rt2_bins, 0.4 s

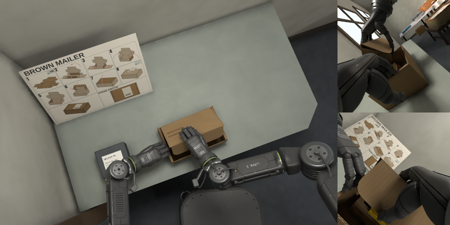R 435 195 896, 37 21 -91, 79 43 42, 65, tips 14 -1 104, 17 76 105, 3 77 105, -11 77 102, -23 78 91. L 394 293 828, 17 -41 -90, -33 83 -44, 45, tips 13 -11 105, 18 -68 106, 3 -70 105, -10 -68 102, -23 -70 91. Base. Camera 321 278 2092, 18 -2 -98, -8 -100 1

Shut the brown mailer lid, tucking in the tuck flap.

0 123 126 113 127 129 128 90 127 129 129 128 128 128 128 128 128 128 126 128 128 126 128 128 128 128 128 128 128 160 128 128 128 128 128 128 128 129 128 128 128 128 128 128 128 128 128 128
